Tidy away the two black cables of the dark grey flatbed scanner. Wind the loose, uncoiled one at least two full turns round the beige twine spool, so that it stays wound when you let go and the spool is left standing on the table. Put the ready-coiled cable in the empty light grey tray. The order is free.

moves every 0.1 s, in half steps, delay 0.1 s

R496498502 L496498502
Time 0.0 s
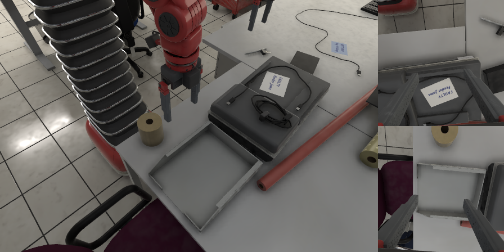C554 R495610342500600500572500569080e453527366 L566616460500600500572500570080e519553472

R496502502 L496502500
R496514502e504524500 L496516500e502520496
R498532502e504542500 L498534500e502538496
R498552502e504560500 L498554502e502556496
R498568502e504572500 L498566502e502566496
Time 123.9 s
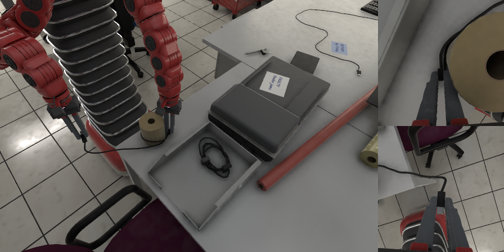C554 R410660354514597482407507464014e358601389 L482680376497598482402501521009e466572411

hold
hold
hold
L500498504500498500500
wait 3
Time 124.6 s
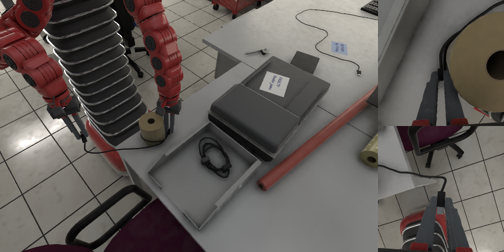C554 R410660354514597482407507464014e358601389 L482680376497598482402500521009e466572411

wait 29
R505494508500504500500
R513492515502508502500
R528488528504516504500e533496486
R542484539508524506500e550486473
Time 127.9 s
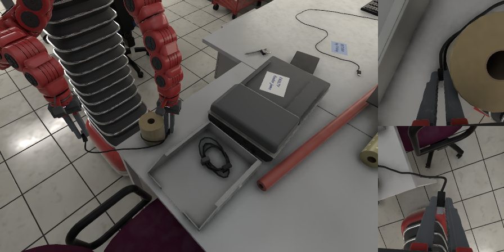C554 R412660356513598482406507467014e359601389 L482680376497598482402501521009e466572411

R555482549510530507500e562474464
R561480556510536507500e572476462
R562484560510538507500e576484471
R560488562510542505500e578492477
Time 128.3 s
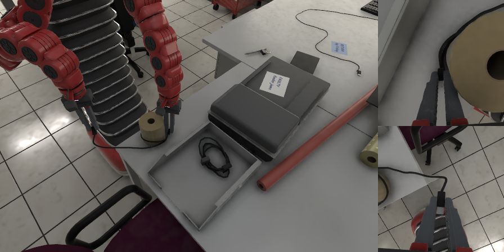C554 R421657363507599485401504484014e369598384 L482680376497598482402501520009e466572411

R558496562508544500500e571498486
R558502560506544498500e564502496
R559510558502546494500e556502503
R561516556499546490500e550496507
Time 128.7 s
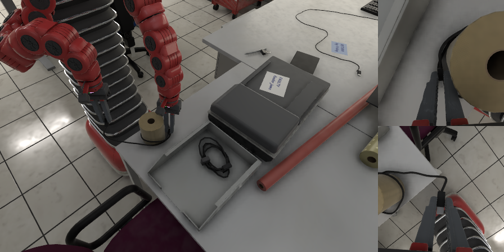C554 R430658372504599488400505508014e379598382 L482680376497598482402501520009e466572411

R565524554495546486500e543494513
R567530552491544483500
R571534548489542481500
R569538544485538481500e545542543
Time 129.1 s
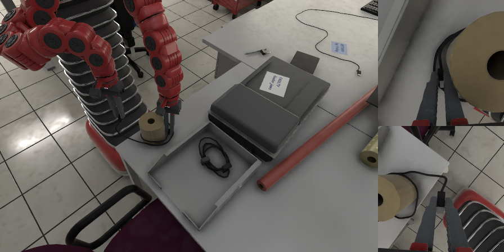C554 R440662379507598483406512531014e387598385 L482680376497598482402501520009e466572411

R566538538485534481500e543554549
R560540532483528481500e537558552
R553538521485520481500e527548542
R547538515485514483500e520536533
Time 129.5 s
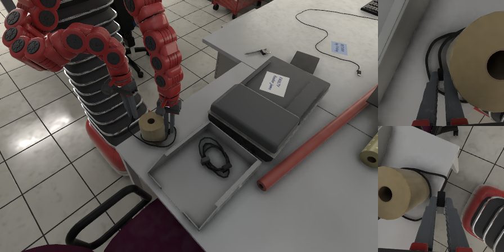C554 R450669384513596473414524545014e393607392 L482680376497598482402501520009e466572411

R538536508487510485500e512532527
R532530502489506485500e507530522 L498498502
R522522499491504487500e501528520
R516514501493502492500e497524518
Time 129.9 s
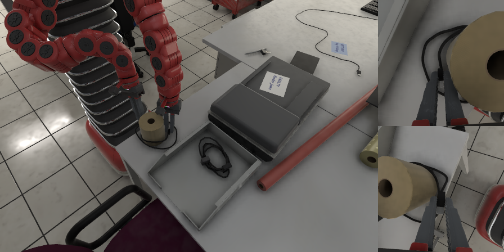C554 R455674385518593467418533547014e395611396 L482680376497598482402501520009e466572411

R508508500
hold
hold
hold
